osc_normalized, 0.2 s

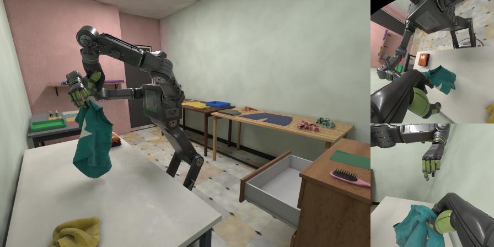R 505 114 1222, -21 41 -89, 34 88 33, 0, tips 15 37 125, 22 51 126, 2 50 126, -12 47 121, -28 49 110. L 501 289 1292, 35 -1 -94, 55 81 20, 25, tips 15 -19 124, 15 -75 126, 6 -44 74, -10 -40 66, -22 -39 60. Base. Camera 642 1142 1370, -57 -78 -27, -81 59 -2

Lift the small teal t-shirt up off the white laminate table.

[-0.002, -0.038, 0.026, -0.090, -0.125, 0.153, 1.00, 0.000, 0.000, 0.000, 0.000, 0.000, 0.000, 0.000, 0.000, 0.000, 0.000, 0.000, 0.000, 0.000, 0.000, 0.000, 0.009, 0.042, -0.028, -0.072, 0.031, 0.157, 0.48, 0.000, 0.000, 0.000, 0.000, 0.000, 0.000, 0.000, 0.000, 0.000, 0.000, 0.000, 0.000, 0.000, 0.000, 0.000, 0.000, 0.000, 0.000]
